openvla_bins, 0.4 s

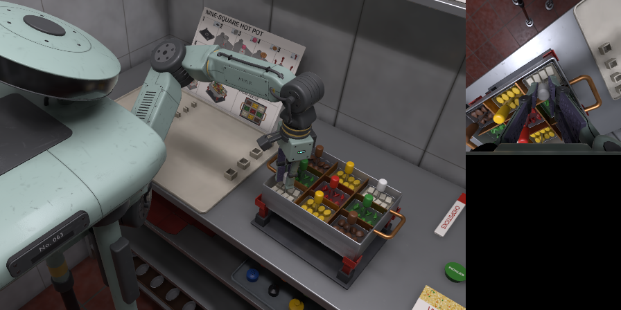R 130 56 1095, -4 75 67, -29 -65 71, 18. Base. Camera 945, 4 -75 -66

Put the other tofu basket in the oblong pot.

128 128 128 128 128 128 66 128 128 128
